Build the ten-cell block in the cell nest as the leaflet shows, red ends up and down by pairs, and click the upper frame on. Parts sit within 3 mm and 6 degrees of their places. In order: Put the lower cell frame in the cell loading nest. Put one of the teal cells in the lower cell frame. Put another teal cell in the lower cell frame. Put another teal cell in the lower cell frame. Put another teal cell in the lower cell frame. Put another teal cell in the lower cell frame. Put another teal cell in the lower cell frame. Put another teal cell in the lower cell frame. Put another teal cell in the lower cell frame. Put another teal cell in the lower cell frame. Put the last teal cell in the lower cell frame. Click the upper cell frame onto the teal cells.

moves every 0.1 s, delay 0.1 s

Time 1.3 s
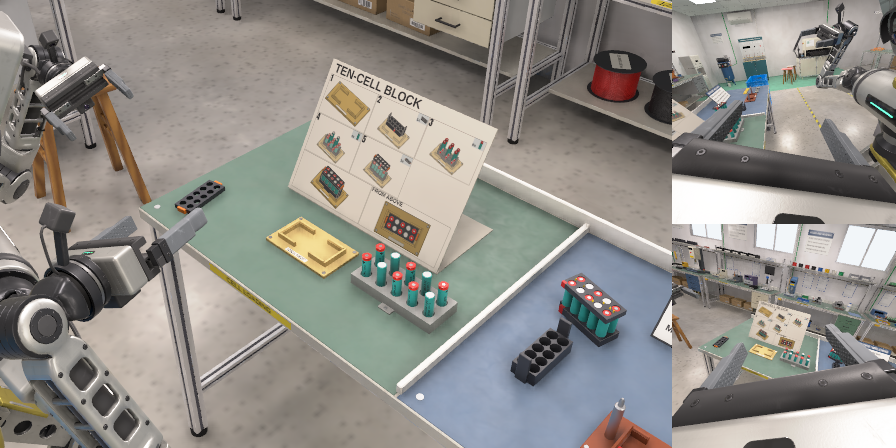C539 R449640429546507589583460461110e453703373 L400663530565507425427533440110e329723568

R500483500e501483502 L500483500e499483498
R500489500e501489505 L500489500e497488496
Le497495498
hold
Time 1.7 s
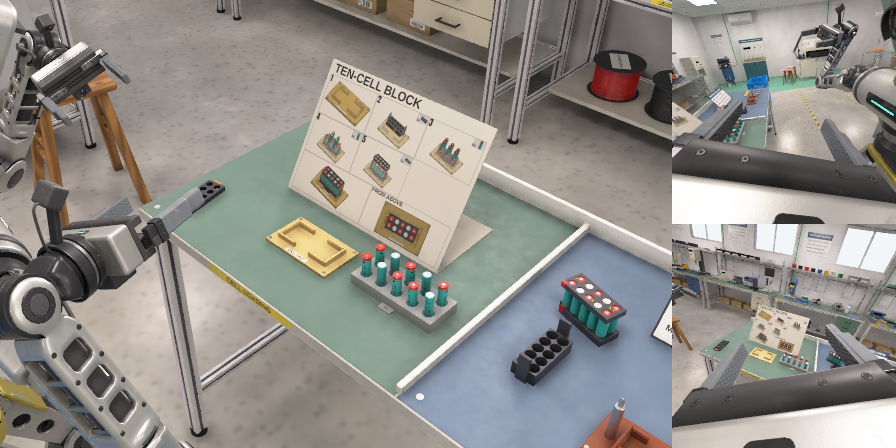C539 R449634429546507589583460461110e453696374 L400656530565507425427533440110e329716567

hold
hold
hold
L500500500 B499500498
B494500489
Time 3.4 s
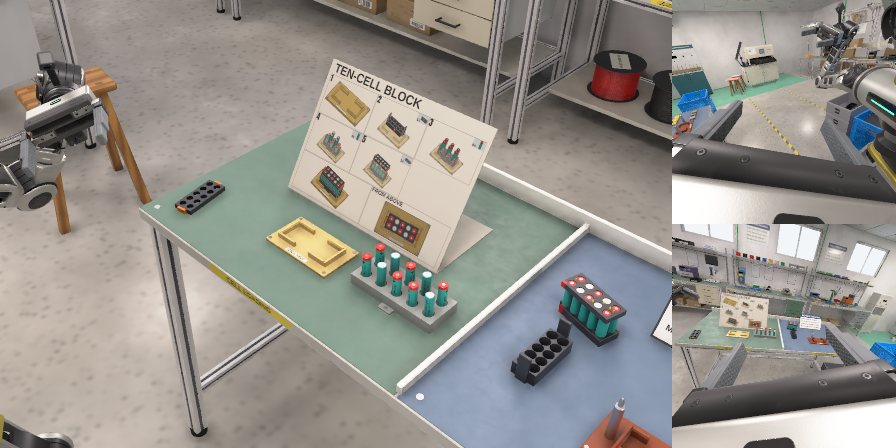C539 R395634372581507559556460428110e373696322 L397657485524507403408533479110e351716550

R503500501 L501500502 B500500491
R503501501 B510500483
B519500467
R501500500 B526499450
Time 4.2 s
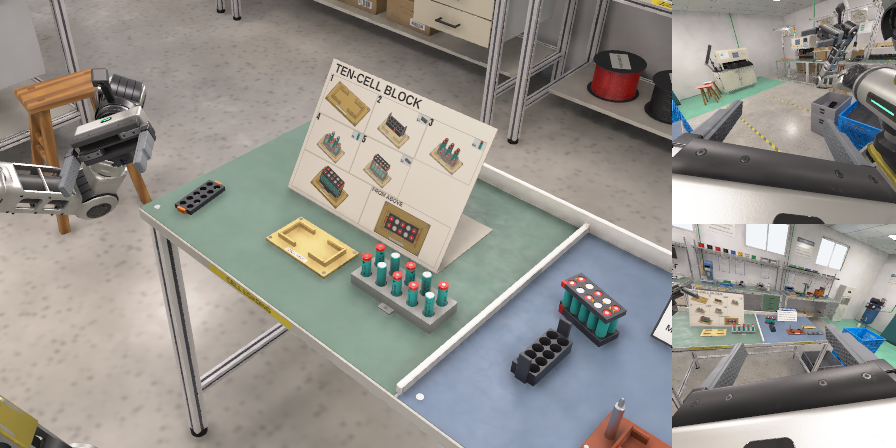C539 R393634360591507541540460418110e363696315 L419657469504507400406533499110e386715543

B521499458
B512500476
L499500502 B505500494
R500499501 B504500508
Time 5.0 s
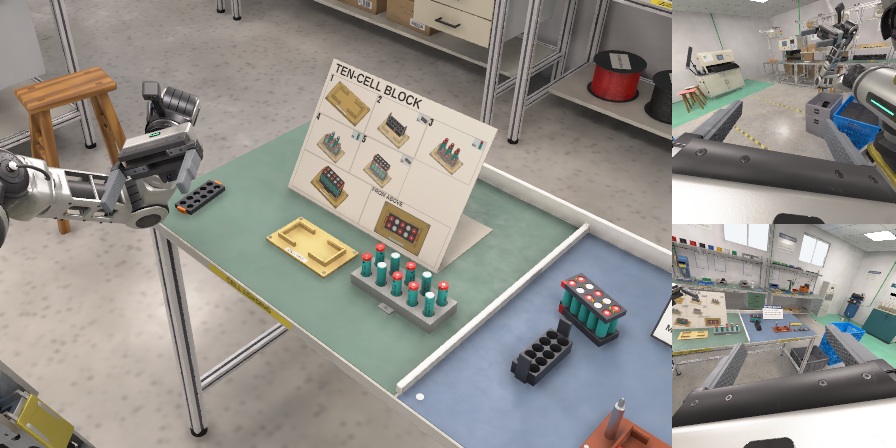C539 R400634354594507533533460415110e366696312 L434657461496507400406533507110e408715538

B529502553
B533502560
B535502566
B537502572
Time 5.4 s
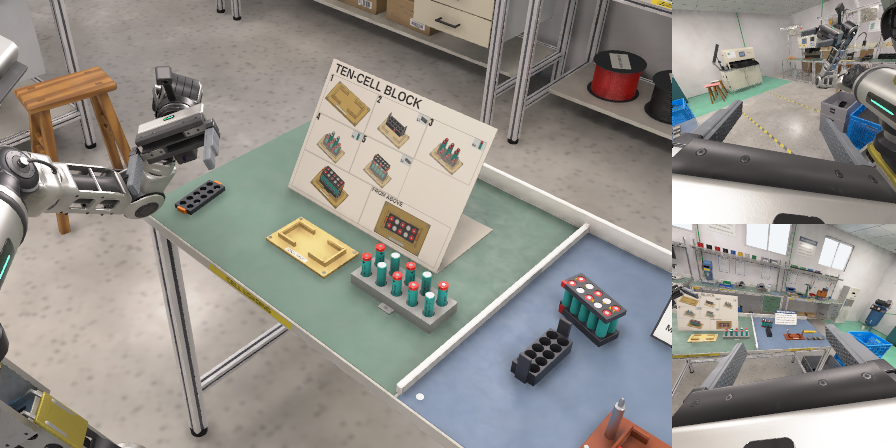C539 R429634366586507550548460422110e408696319 L443657477514507401406533489110e402715549

B539503575
R501500501 B541503578
B542503579
L499500500 B542503579
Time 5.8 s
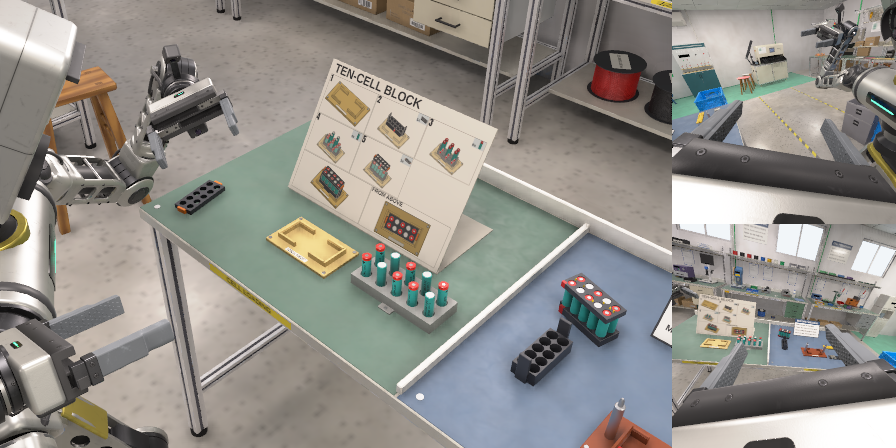C539 R462634388572507569565460435110e452696338 L449657499536507407411533468110e392715559

B541503577
B539503575
B537503572
B534502567
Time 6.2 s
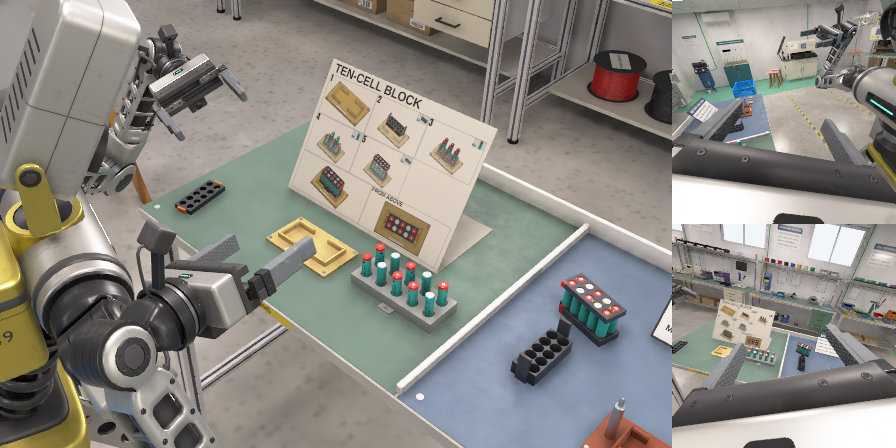C539 R486634413557507582577460450110e482696358 L450657519555507417420533450110e384715565

B531502560
B528501552
R499499499 L500500500 B524501545
B519501536
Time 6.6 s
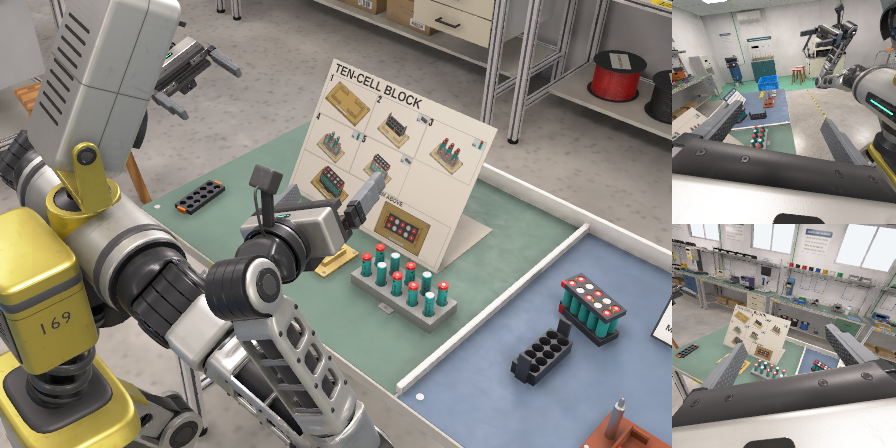C539 R502634439540507591585460466110e509696385 L447657537569507428431533436110e374715570

B514500527
R499500499 B509500517
R500500498 L501500499 B504500507
hold
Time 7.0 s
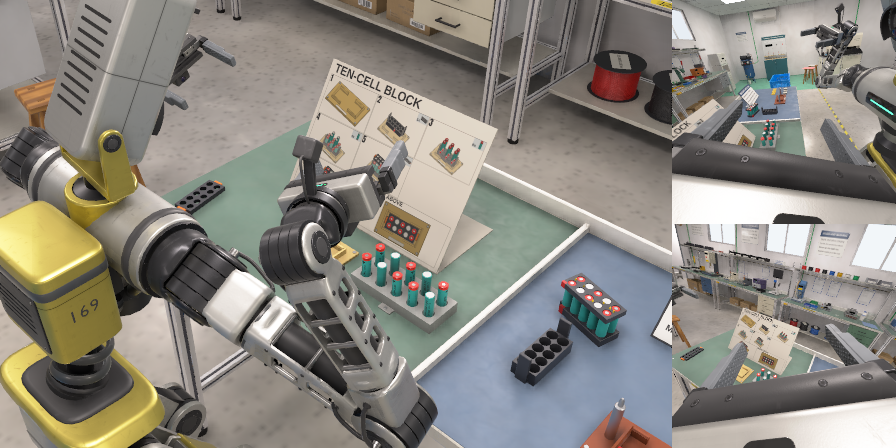C539 R508634453532507594588460473110e520696399 L445657546576507435437533430110e369715572

hold
hold
L500500500
hold
hold
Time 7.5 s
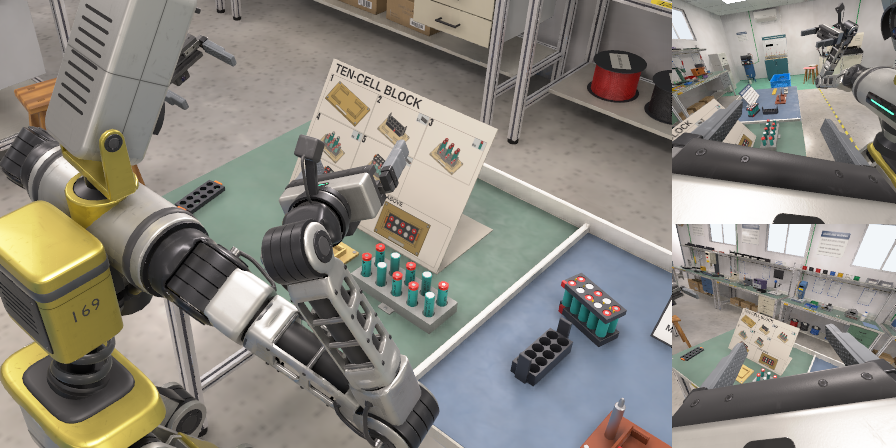C539 R508634452532507594588460473110e520696399 L445657545575507435437533430110e369715572

R510509502498502503500
R520519505495505506495
R530528507492507509500
R535534507491508511494e490519499
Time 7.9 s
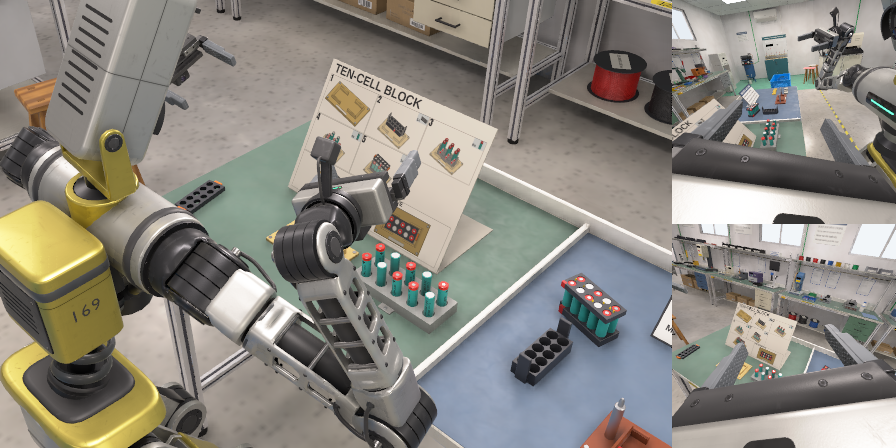C539 R516641454537516591589465470105e519700401 L445657545575507435437533430110e369715572

R537536508490509512500e485519490
R537536507490509512496e485514488
R537536507490509512500
R538536508490509512497
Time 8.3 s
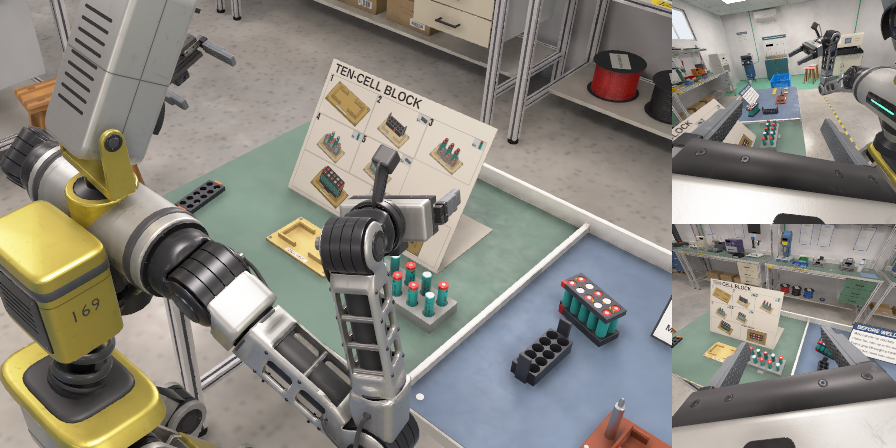C539 R532657458543537582590477463098e513707397 L445657545575507435437533430110e369716572

R538535507490509511500
R537535507490509511497
R536535507490510512500
R536536507490510512497
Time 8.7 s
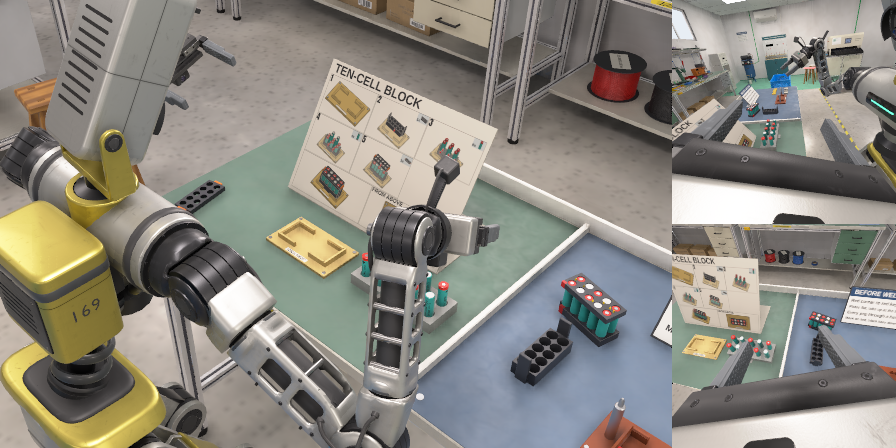C539 R546671461545554571588485455092e511708395 L445657545575507435437533430110e369715572

R536535507490509511500
R536535507491509511496
R536534507491509511500
R535533507490509511497
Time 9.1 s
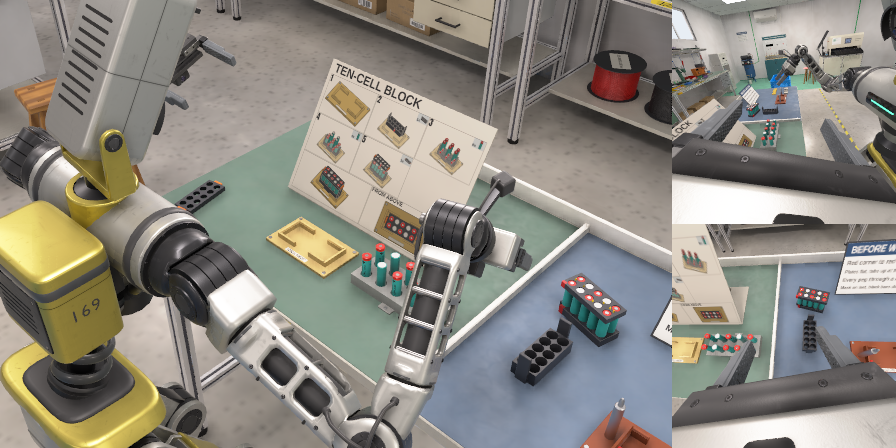C539 R562687464542572556583493445085e512702392 L445657545575507435437533430110e369715572

R531529506491508510500
R526524505493507508500
R523522504494506507497
R521519502495506506500e501420500
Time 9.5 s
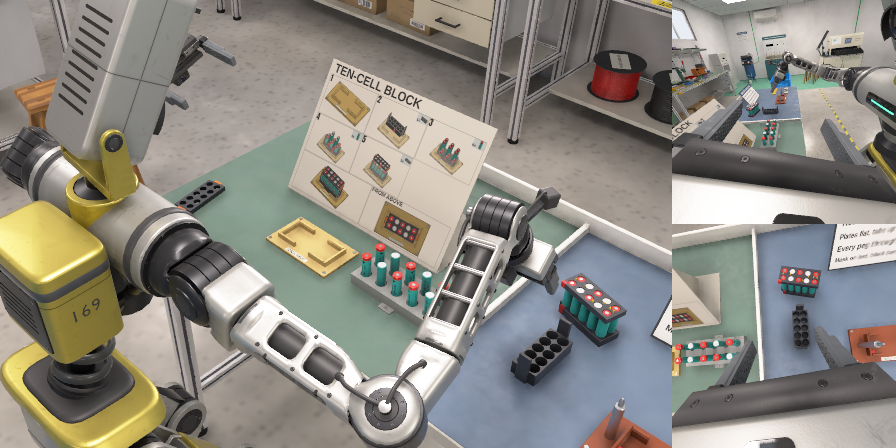C539 R576701467535585539577498437079e517677389 L445657545576507435437533430110e369715572

R520516501496506505500e500423511
R518516504496505505500e505446523
R518519505496504505500e509465529
R519529505496504506500e513479534
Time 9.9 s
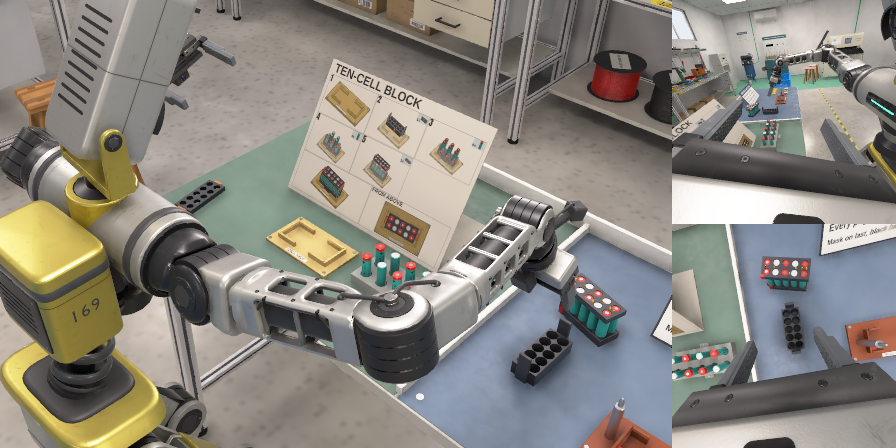C539 R584709467530590530572499431079e519652398 L445657545575507435437533430110e369715572

R519536505496505506497e516492535
R513534504497503504500
R505526502499501501500
R501513501
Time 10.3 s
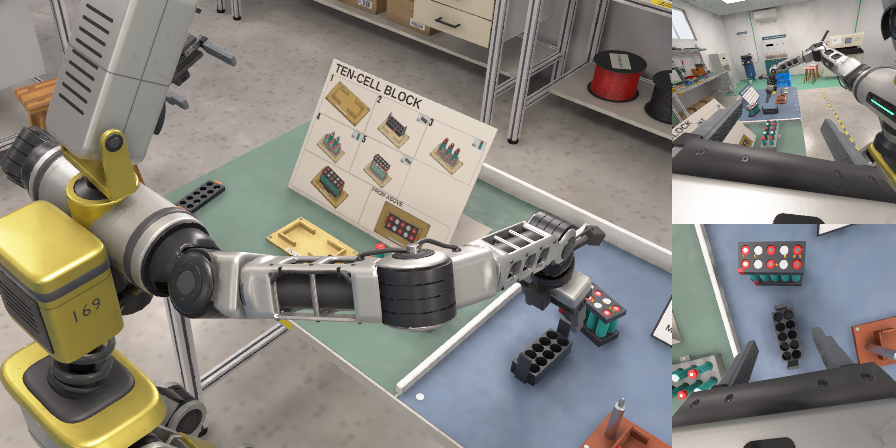C539 R589724469526593525569500428076e524651409 L445657545576507435437533430110e369715572

hold
hold
hold
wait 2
R499511499499500501488
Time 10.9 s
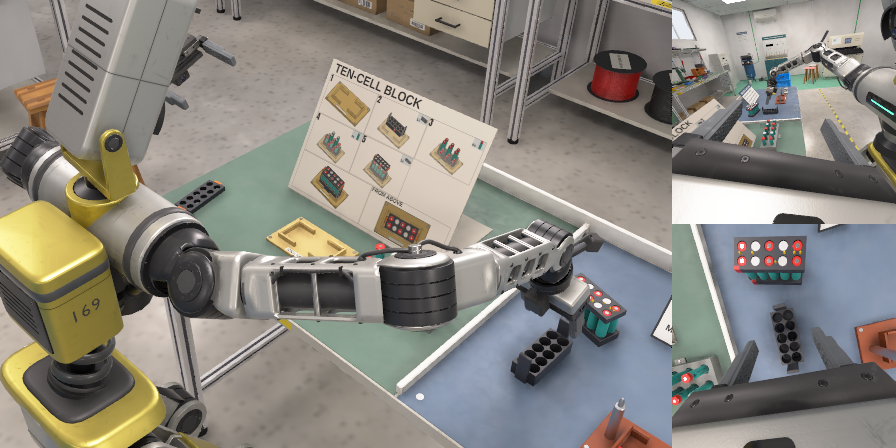C539 R589725469526593525569500428076e524651409 L445657545575507435437533430110e369715572

R497523498499500501485
R498529498499500501500
R499529499
R500529500
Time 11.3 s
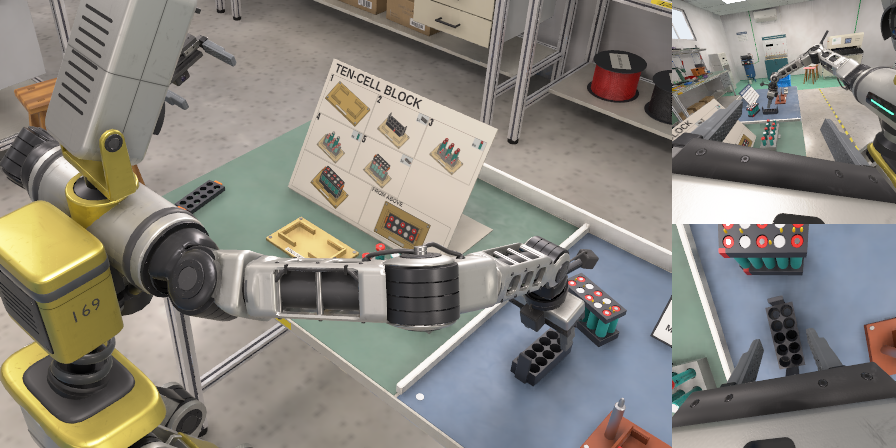C539 R588736468524594524569500428061e526654411 L445657545575507435437533430110e369715572

R500528500
R500523500
R500517500
R500509500
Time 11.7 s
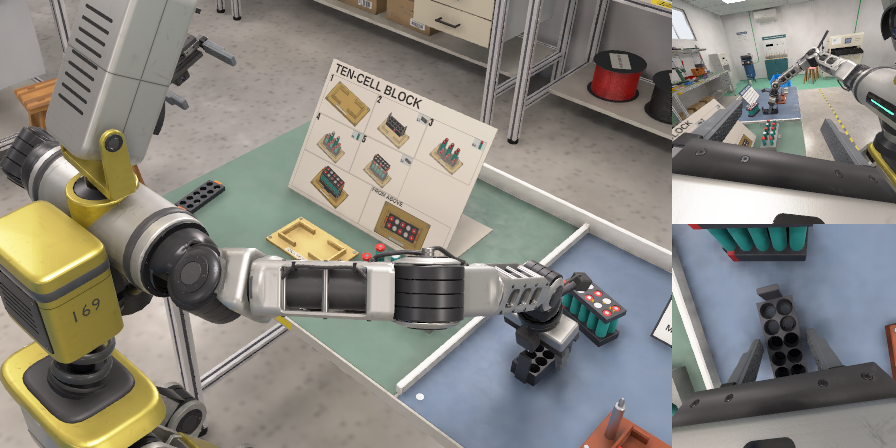C539 R588746468524594524569500428061e528657414 L445657545575507435437533430110e369715572

hold
hold
R500500500500500500460
R500500500500500500460
R500500500500500500460
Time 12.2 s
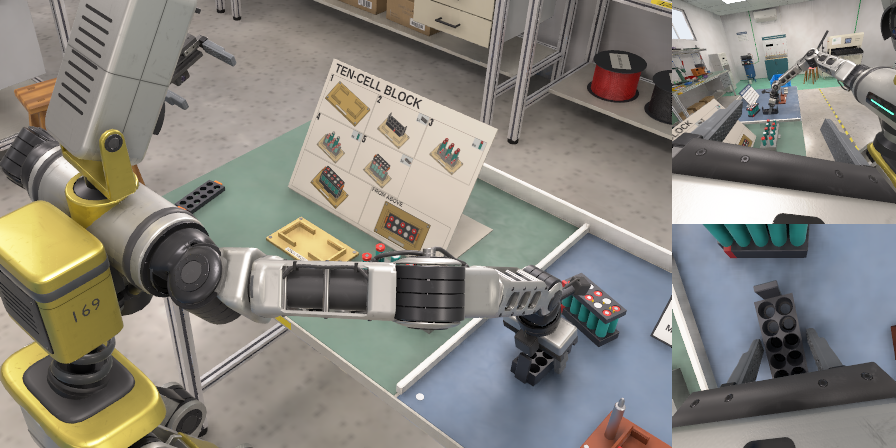C539 R588747468525594524569500428046e528658415 L445657545575507435437533430110e369715572

R500500500500500500490
R500498500500500500490
R500489500500500500490
R500479499
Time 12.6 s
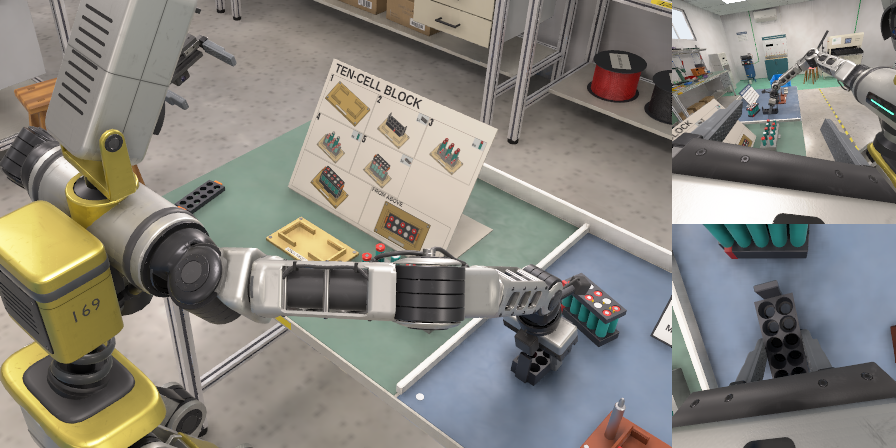C539 R588746468524594524569500428046e528658414 L445657545575507435437533430110e369715572

R500468500
R499461500
R499457500
R500459500e493490491
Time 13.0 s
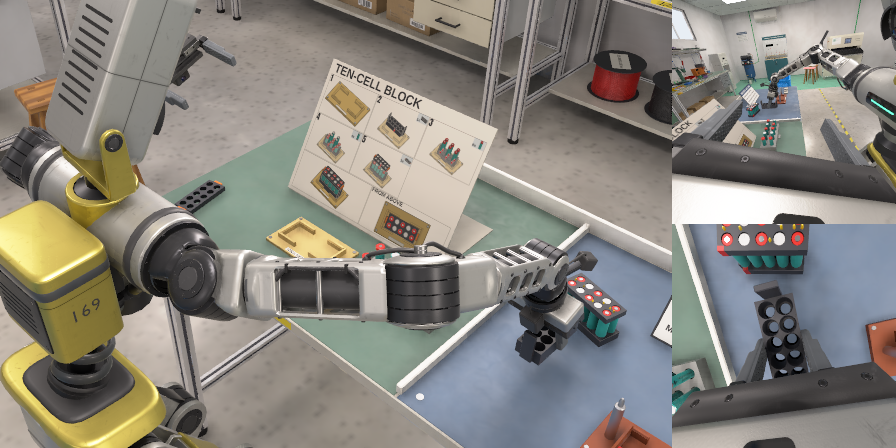C539 R588731468525594524569500428046e525653411 L445657545575507435437533430110e369715572

R500467500e495493494
R500477500e497495497
R500488501
hold
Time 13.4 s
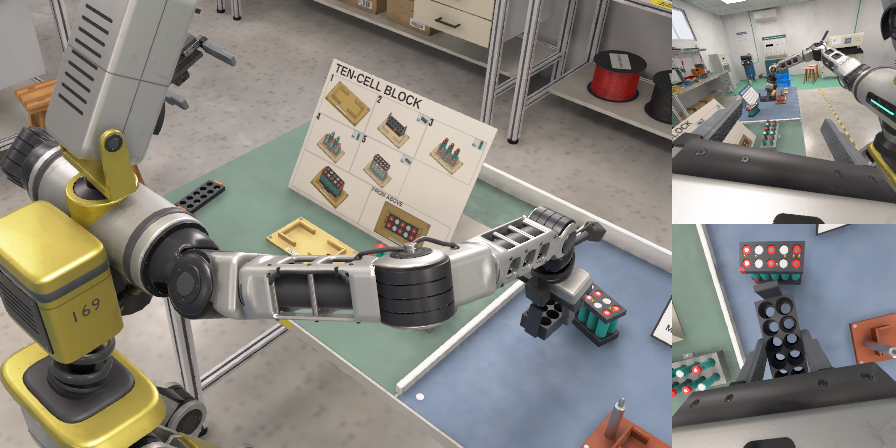C539 R588718468525594524569500428046e523649408 L445657545575507435437533430110e369715572

hold
hold
R491499490500498500500
R481499481500495500500
R480500481500494500500e489519468
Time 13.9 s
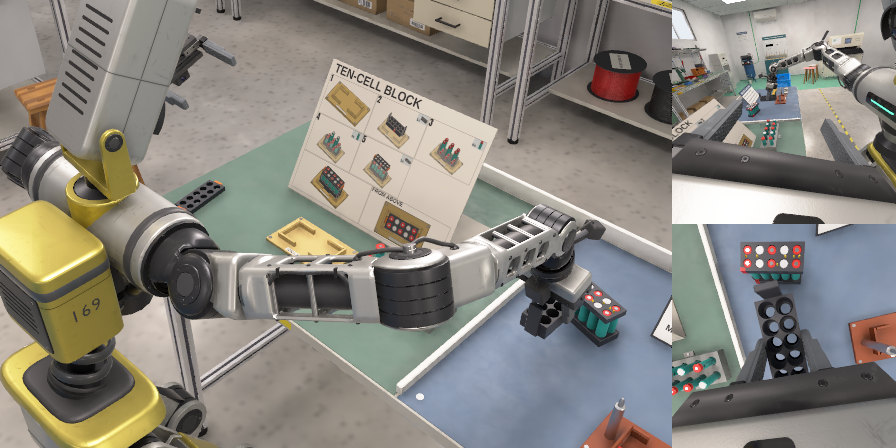C539 R585718465524594524571500429046e521651401 L445657546575507435437533430110e369715572

R484501486500495500500e492525474
R486501487499496500500e493533477
R486501487499496501500e494545480
R486501489500496501500e494568486
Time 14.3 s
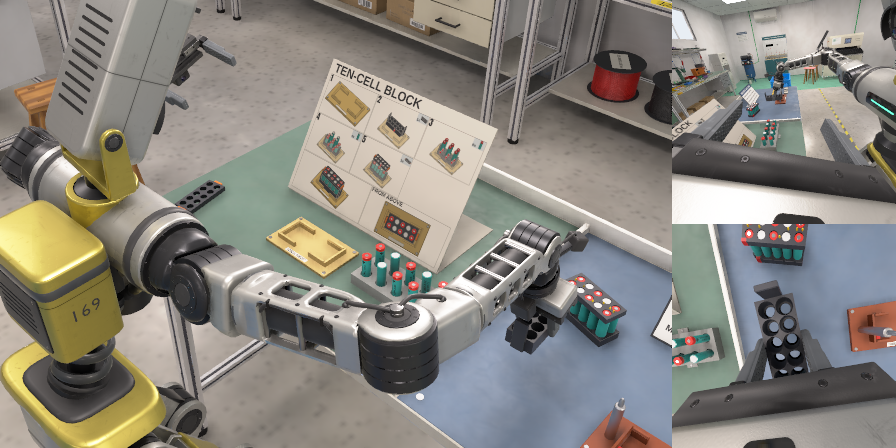C539 R579718460523594526575500434046e518661392 L445657546575507435437533430110e369716572

R484501488500495500500e493579496
R479501483500494500500e488568500
R476501476499494500500
R475501474499494500500
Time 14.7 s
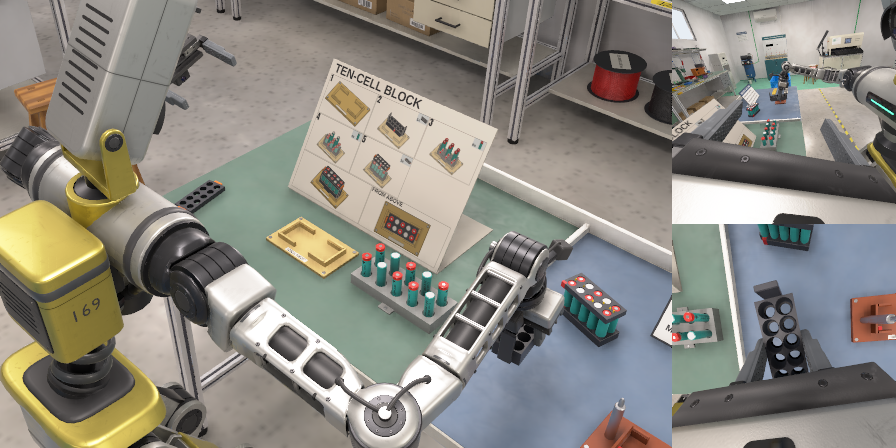C539 R572718454521594528580500440046e514691389 L445657545575507435437533430110e369715572

R476501476499494501500
R481501481499495501500e485513493
R490500490
hold
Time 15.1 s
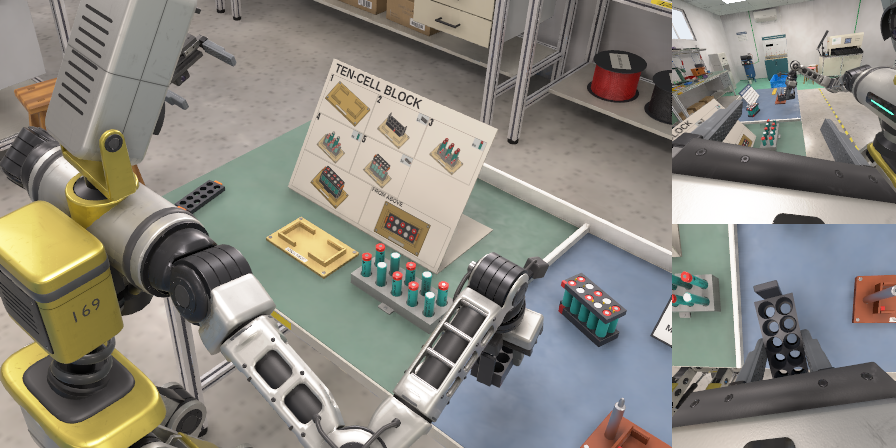C539 R562718444518594529585500447046e505704386 L445657545575507435437533430110e369715572

hold
hold
hold
Re501509506
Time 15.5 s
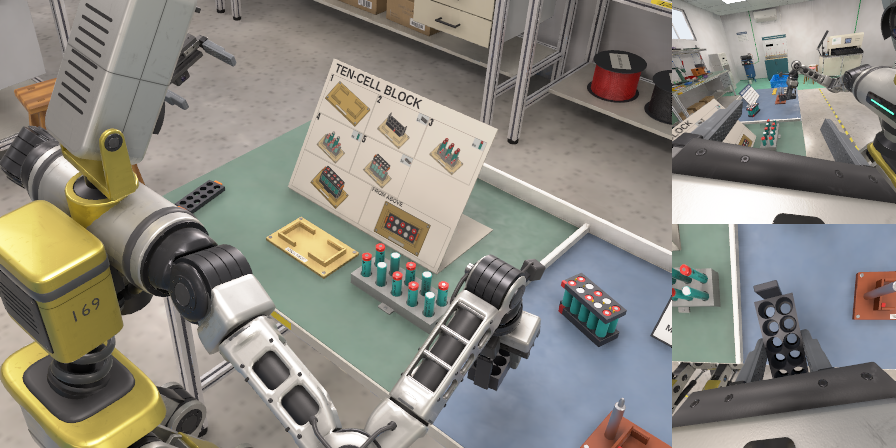C539 R561718443518594529585500448046e506704386 L445657545575507435437533430110e369715572

Re503516513
Re503517515
Re503516516
Re503513514
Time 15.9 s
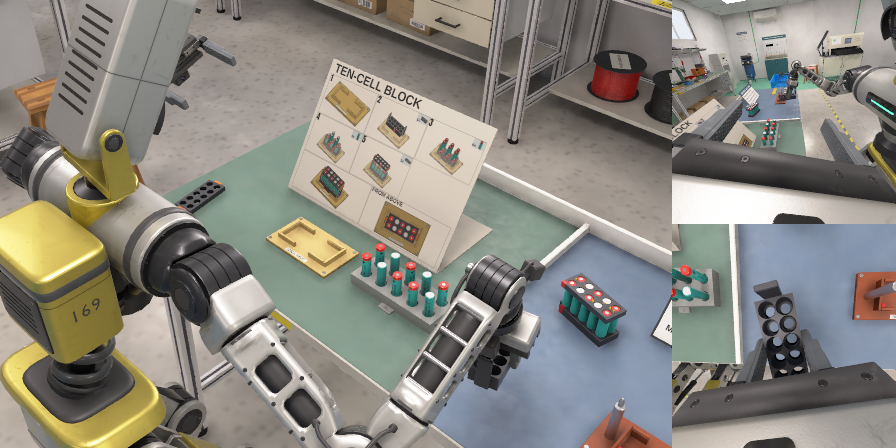C539 R561718443518594529585500448046e506709390 L445657545575507435437533430110e369715572

hold
hold
hold
R493500511500495500500e500493494
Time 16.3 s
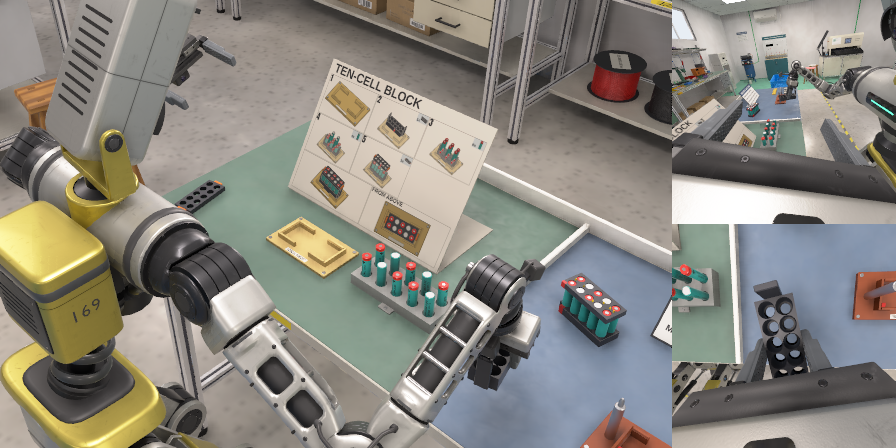C539 R561718443518594529585500448046e507712394 L445657545575507435437533430110e369715572

R484500523500491500500e500485488
R476501533500488500500e502477485
R471501540501485500500e507475490
R468502543501483500500e511477497
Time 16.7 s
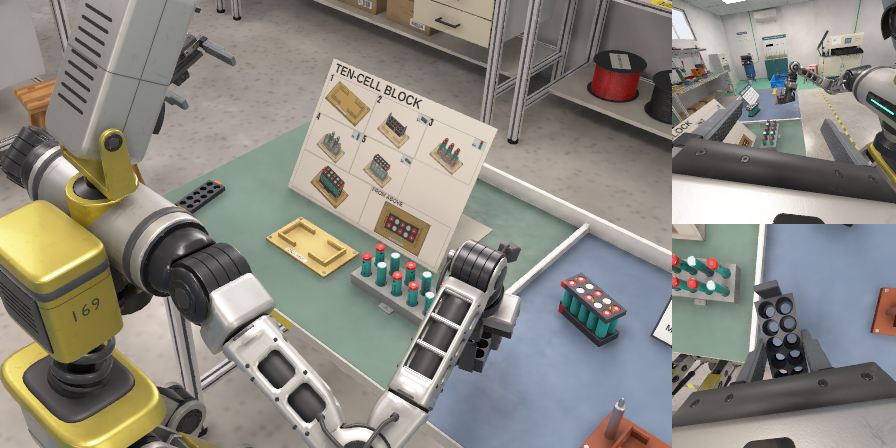C539 R554718455514594531592499461046e508706390 L445657545575507435437533430110e369715572

R468501543501483500500e514478503
R471500540501485500500e516479508
R473500537501486501500e517480512
R475501535501487501500e517484516
